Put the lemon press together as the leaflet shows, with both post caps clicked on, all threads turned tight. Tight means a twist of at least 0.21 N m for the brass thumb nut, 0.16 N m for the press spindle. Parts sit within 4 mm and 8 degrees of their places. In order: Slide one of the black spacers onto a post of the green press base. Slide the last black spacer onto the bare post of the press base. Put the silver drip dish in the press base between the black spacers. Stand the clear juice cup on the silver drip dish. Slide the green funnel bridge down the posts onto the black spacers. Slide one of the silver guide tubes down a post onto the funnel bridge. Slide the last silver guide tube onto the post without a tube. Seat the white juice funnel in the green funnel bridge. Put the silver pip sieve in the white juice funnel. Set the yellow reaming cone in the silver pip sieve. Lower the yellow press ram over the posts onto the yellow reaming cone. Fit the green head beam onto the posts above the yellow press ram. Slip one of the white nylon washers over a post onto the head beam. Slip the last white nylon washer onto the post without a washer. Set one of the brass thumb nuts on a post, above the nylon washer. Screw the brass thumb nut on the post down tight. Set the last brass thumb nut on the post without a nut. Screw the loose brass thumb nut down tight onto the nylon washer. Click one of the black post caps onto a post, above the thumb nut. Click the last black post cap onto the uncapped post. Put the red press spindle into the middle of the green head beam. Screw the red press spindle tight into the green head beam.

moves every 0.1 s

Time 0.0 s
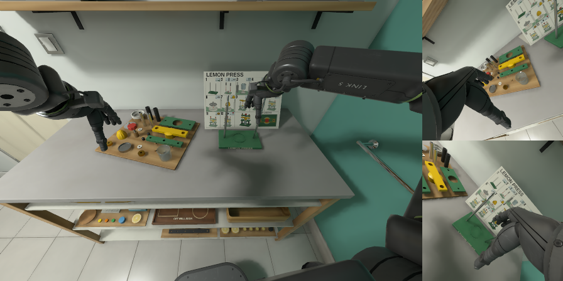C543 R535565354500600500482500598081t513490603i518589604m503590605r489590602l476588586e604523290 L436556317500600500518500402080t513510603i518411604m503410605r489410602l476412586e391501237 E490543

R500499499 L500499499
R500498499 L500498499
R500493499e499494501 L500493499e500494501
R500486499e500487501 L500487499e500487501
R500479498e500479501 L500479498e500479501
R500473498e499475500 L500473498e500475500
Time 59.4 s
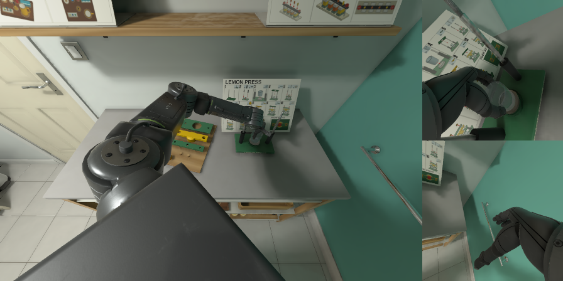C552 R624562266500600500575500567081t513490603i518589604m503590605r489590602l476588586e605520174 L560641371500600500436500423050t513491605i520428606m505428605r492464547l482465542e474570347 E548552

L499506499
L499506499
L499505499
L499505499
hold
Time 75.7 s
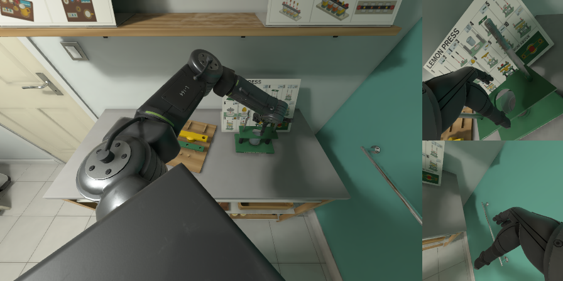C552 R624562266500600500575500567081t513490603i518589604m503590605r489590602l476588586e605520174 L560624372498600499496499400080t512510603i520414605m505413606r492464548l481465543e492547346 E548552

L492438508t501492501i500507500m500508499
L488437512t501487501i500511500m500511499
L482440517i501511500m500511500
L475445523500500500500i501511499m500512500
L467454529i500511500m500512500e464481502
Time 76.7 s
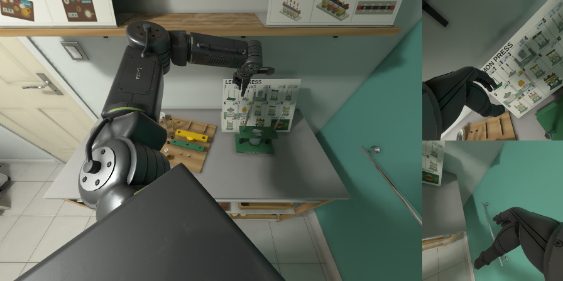C552 R624562266500600500575500567081t513490603i518589604m503590605r489590602l476588586e605520174 L532590394499600499496499400038t513489605i520438605m505438605r492466555l482467550e461533348 E548552

L441508527t500497500i500501500m500501500r500500501e455511495
L441513523t500495500e456514493
L440517519500500500500t500498500i500499500m500499500r500500501e457517491
L440520515t500497500i500499500m500499500l500500501
L440522512t500498500
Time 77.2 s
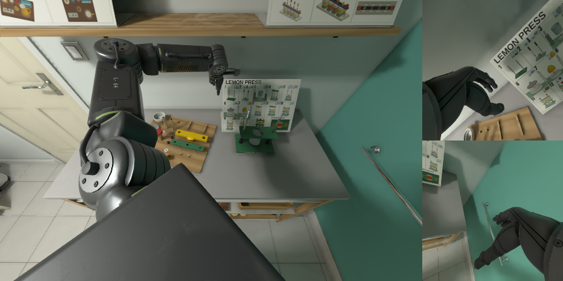C552 R624562266500600500575500567081t513490603i518589604m503590605r489590602l476588586e606520174 L508596404499600499496499400033t513485605i520439605m505439605r492466556l482467550e441540345 E548552

L440524509
L440525506501500499500
L441526502
L441526499
L441527496
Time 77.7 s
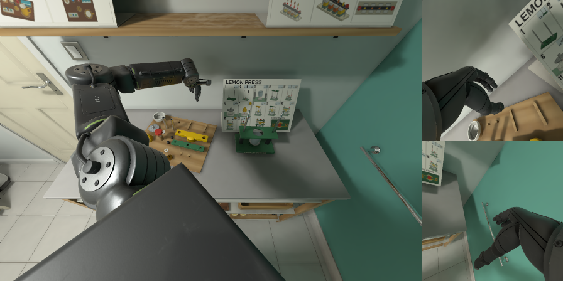C552 R624562266500600500575500567081t513490603i518589604m503590605r489590602l476588586e606520174 L480609406500600500495500400032t513483605i520439605m505438605r492466556l482467550e423550336 E548552

L442528493
L442528491
L443529488
L444529485
L447530482
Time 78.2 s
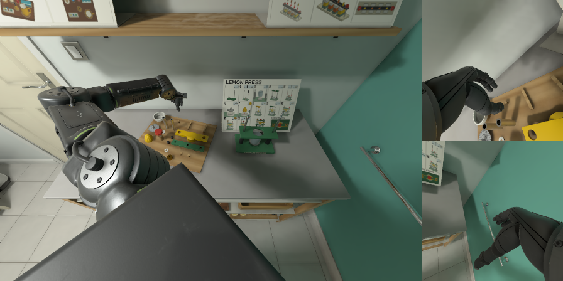C552 R625562266500600500575500567081t513490603i518589604m503590605r489590602l476588586e606520174 L454622402500600500496500400032t513483605i520439605m505438605r492466556l482467550e409558322 E548552

L453529482e481512472
L466527485
L480523490
L492514495
hold
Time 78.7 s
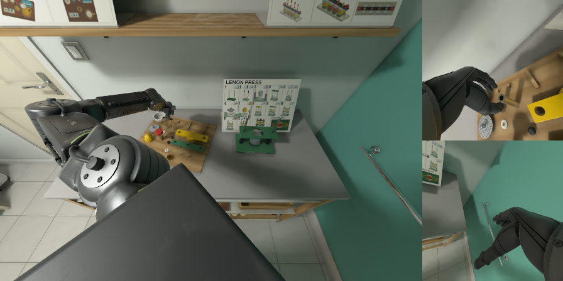C552 R625562266500600500575500567081t513490603i518589604m503590605r489590602l476588586e606520174 L443632398500600500496500400032t513483605i520439605m505438605r492466556l482467550e404561315 E548552

L500501499
hold
hold
L500503498
L500508497501499500500
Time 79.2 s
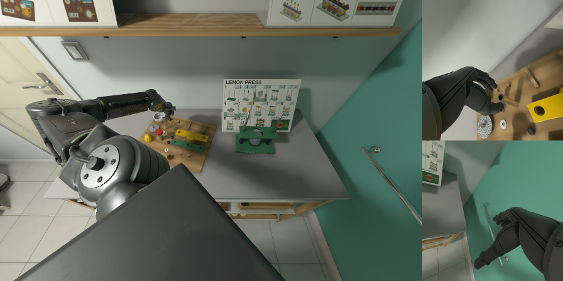C552 R625562266500600500575500567081t513490603i518589604m503590605r489590602l476588586e606520174 L443634398500600500496500400032t513483605i520439605m505438605r492466556l482467550e404561315 E548552

L500513498e504496507
L500514498t500497500i500503500m500503500e505493509
L500514499t500492500i500509500m500508500e505492509
L500512499t500488500i500512500m500512500e506494510
L500509499t500493500i500507500m500506500e505495508
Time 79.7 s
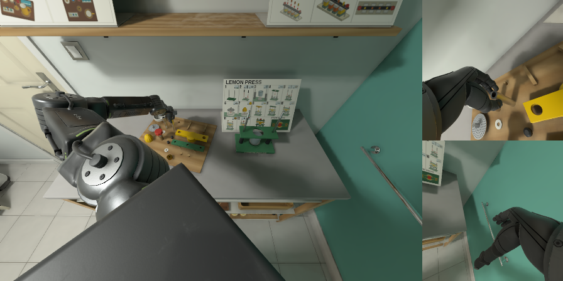C552 R625562266500600500575500567081t513490603i518589604m503590605r489590602l476588586e606520174 L443640398500600500496500400015t513475605i520448606m505447605r492466556l482467550e406559318 E548552

L500506498t500495499i499503499m500502499r500500499l500500499e504495506
Lt501490497i499504498m500504498r500500497l500500498
Lt501487496i499506498m500507498l501500498
Lm500507498l501500498
Li499506498r500500498l501499498
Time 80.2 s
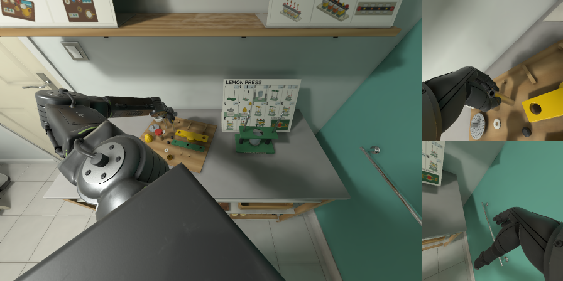C552 R625562266500600500575500567081t513490603i518589604m503590605r489590602l476588586e606520174 L443641398500600501497501400010t513472604i520449605m505449605r492466553l482467548e407558320 E548552

Lt500491497i499505499m500505498r500500498
Lt500493498i499504499m500504498r500500498l500500498
Lr500500498l500500498
L500493499r500500498
L500482499r500500498l500500498e496494496
L507470499500501499500e495491495
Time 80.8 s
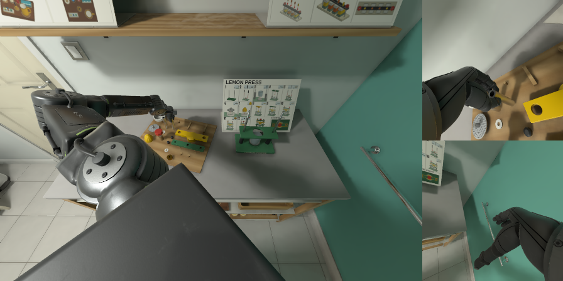C552 R625562266500600500575500567081t513490603i518589604m503590605r489590602l476588586e606520174 L443637397500600500497500400011t513472604i520450605m505449605r492466549l482466545e406557319 E548552

L519460498500503499500r500499498l500499498e496492496
L533456497500504500500t500491497e500494501
L546458496500505500500t501490496i499505498m499505498e505497507
L553462495500505500500t501488496m499506498r500499499e510497514
L557465493499506500500e514497518
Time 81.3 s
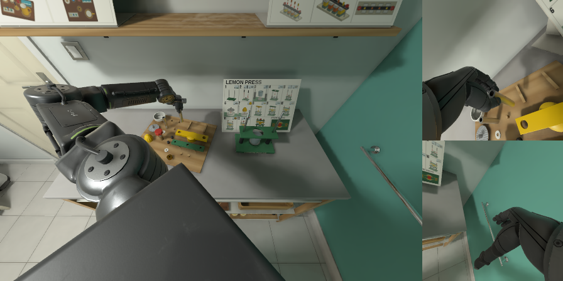C552 R625562266500600500575500567081t513490603i518589604m503590605r489590602l476588586e606520174 L460620397500600500490500400010t513472604i520449605m505449605r492465547l482465543e407554320 E548552

L559468492499506500500t501489497e518497522
L560469491500507500500i499506498
L560470491500507500500
L560471490500507500500
L561472489500508500500
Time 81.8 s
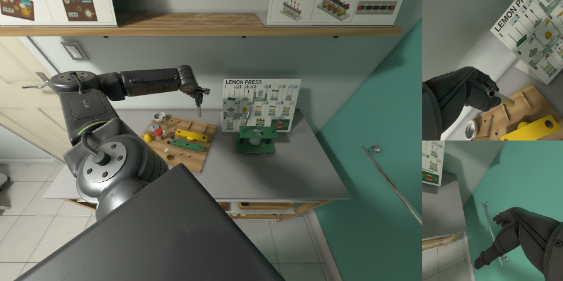C552 R625562266500600500575500567081t513490603i518589604m503590605r489590602l476588586e606520174 L487607393500600500480500402010t513472604i520449605m504449605r492464547l482465543e416552330 E548552

L561473489500508499500
L561473488500508499500
L561473487500508499500
L561474487500508500500e543483523
L561475486500508500500e544481521
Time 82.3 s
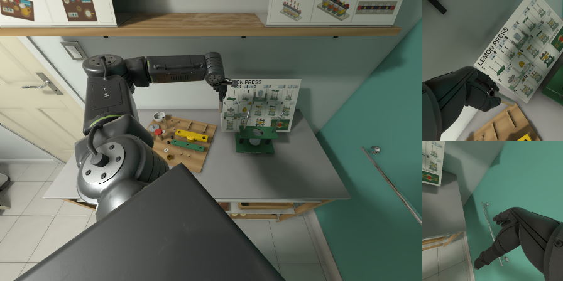C552 R624562266500600500575500567081t513490603i518589604m503590605r489590602l476588586e606520174 L512596388500600500469500405010t513472604i520449605m504449605r492464547l482465543e432547341 E548552

L560475486500508500500t500491497i499505499m501504498e548481519
L561476485500508500500t500494498i499504499e550482516
L561476484500507499500e551483513
L561477484501507499500t500493498e553485510
L561478483501507499500m500503499e552484506
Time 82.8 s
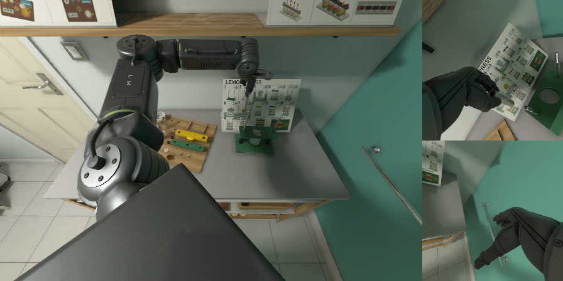C552 R624562266500600500575500567081t513490603i518589604m503590605r489590602l476588586e605520174 L541585382500600500458500409011t512473604i520450605m506449605r492464547l482465543e453539348 E548552

L561479482501507500500
L561480481500507500500t501491497m499504498
L561480480500506499500t501490497i499505499m499505498
L559483480500505499500t501488496i499505498m500506497
L555486481501505499500i499506498
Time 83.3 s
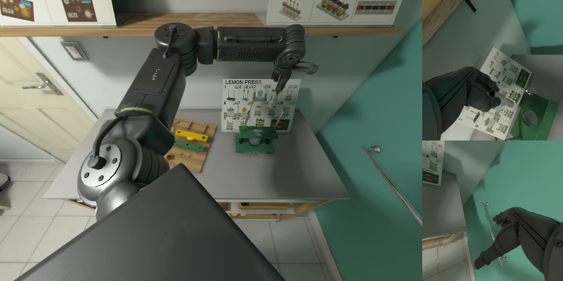C552 R624562266500600500575500567081t513490603i518589604m503590605r489590602l476588586e605520174 L569577374500600499449499414010t512472604i520450605m505449605r492464547l482465543e478534348 E548552

L545494484
L529503488e529499492
L514507494500501499500
L504505498
Lt501493498i499503499m499504499
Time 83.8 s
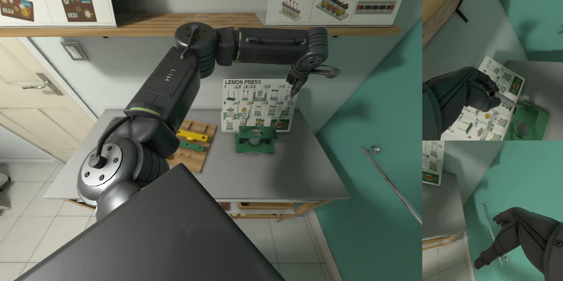C552 R624562266500600500575500567081t513490603i518589604m503590605r489590602l476588586e605520174 L579578370500600500447500415010t512472604i520450605m506449605r492464547l482465543e490533345 E548552

hold
L499500499t502493498
hold
L499500500
L499500501
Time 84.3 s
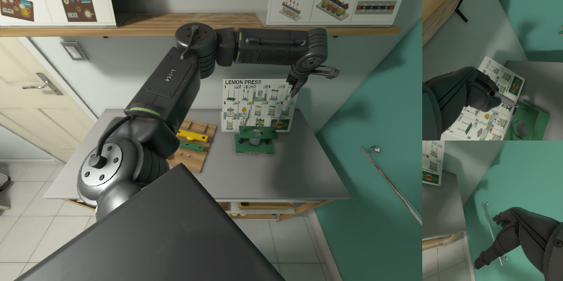C552 R624562266500600500575500567081t513490603i518589604m503590605r489590602l476588586e605520174 L579578370500600500447500415010t513472604i520449605m504449605r492464547l482465543e490533345 E548552

L499502501
L499504501
L499505500
L499506500
L499506499
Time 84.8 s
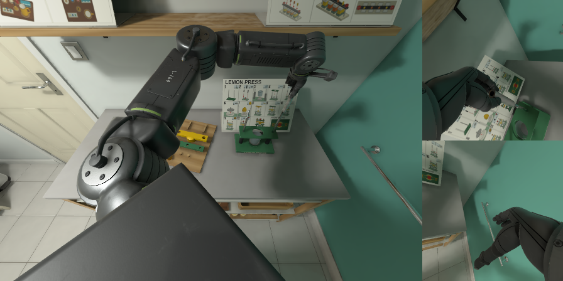C552 R624562266500600500575500567081t513490603i518589604m503590605r489590602l476588586e605520174 L579581371500600500447500415010t513472604i520449605m504449605r492464547l482465543e490534345 E548552

L499506499t500493498
L498505499501500499500
L498505499
L498506498501500499500
L498506498501500499500
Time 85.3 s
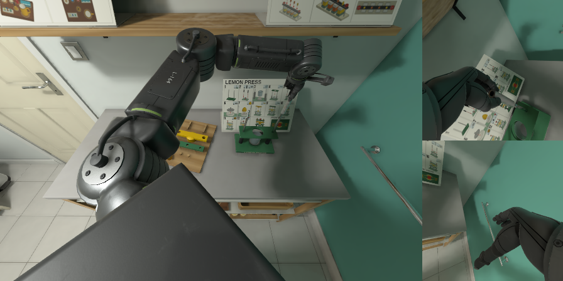C552 R624562266500600500575500567081t513490603i518589604m503590605r489590602l476588586e605520174 L579583370501600500447501415010t513472604i520449605m504449605r492464547l482465543e490536345 E548552

L498506499501500499500
L498506499501500499500
L498506499501500499500
L497506498501500499500
L498506498
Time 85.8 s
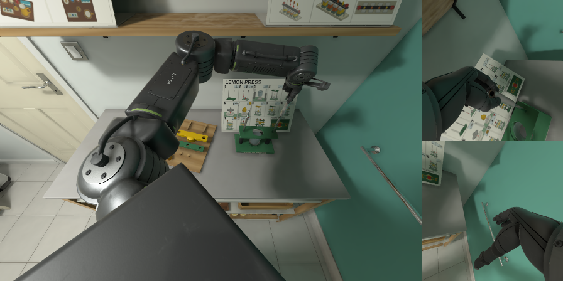C552 R624562266500600500575500567081t513490603i518589604m503590605r489590602l476588586e605520174 L579587370502600502447503415010t513472604i520449605m504449605r492464547l482465543e489537346 E548552

L498506499500500499500
L499505499
L499505500
L499506499
L498506499
